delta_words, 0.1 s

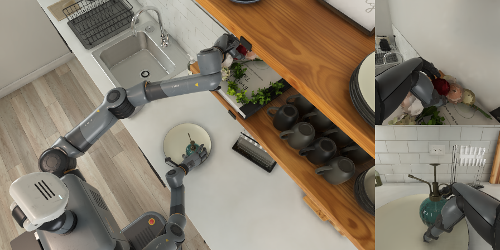R -48 1390 525, 2 72 69, 92 -29 27, 96, tips 16 -13 122, 29 107 123, 6 106 125, -18 107 121. L 149 803 716, 71 67 22, 29 0 -96, 53, tips 16 -10 123, 26 -77 124, 6 -82 124, -15 -74 121. Camera 2348, -5 89 44, 100 6 0

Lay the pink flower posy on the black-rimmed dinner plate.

R left 1 up 16 near 14 tipaway 0t501500500i500499500m500500500r500500500 L left 4 up 22 near 3 close 15t501493500i500504500m500503499r500500500
